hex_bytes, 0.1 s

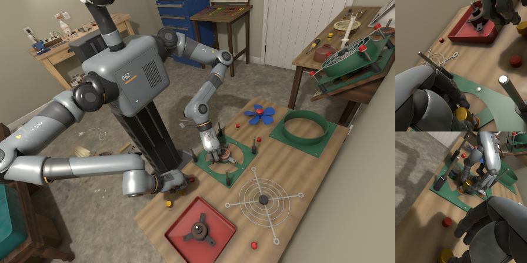R -216 663 333, 0 100 -1, 80 0 60, 30, tips 17 24 124, 26 70 124, 6 70 124, -13 40 66. L -74 685 481, 2 100 1, -34 0 94, 15, tips 16 -32 123, 25 -63 125, 6 -63 124, -13 -40 63. Base. Camera 731, -15 72 68, 98 20 0

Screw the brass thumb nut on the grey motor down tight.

800800800800800800B0580080080080080080080080080080080080080180A7FA7F8806A56FFF800800800800800800800800800800800800800800800
